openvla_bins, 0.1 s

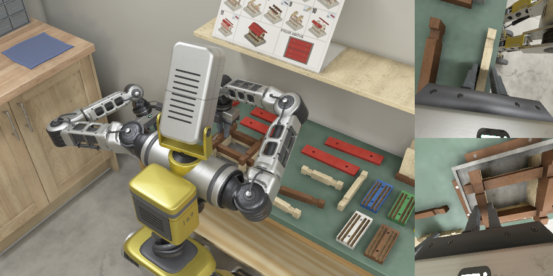R 59 -19 1689, 4 74 67, 79 39 -48, 17. L -184 10 1762, 40 84 35, -62 54 -57, 28. Base. Camera 1198, -4 -75 -66

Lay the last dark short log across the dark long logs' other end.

128 128 129 128 128 128 1 128 129 128 128 128 128 66 128 128 128
